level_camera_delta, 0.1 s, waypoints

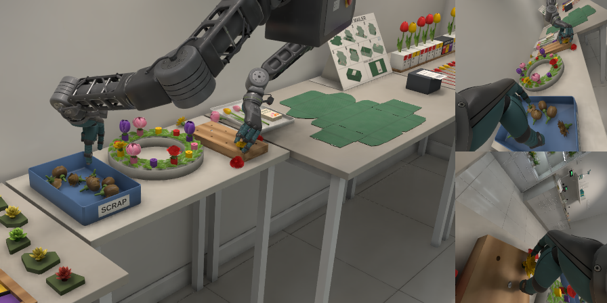R 80 818 1799, -47 87 -16, 32 0 -95, 35, tips 15 13 124, 15 81 126, 6 43 74, -10 40 66. L -322 699 1450, 0 100 1, -13 1 -99, 48, tips 15 -4 124, 15 -89 125, 6 -44 74, -10 -40 66. Base. Camera 866, 2 43 90, 100 -4 0

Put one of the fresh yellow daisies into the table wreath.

R500499500501500500505t500497500i500503500m500500500r500500500 L500501500500500500499t500500500i500499501m500500500r500500499 B500500500
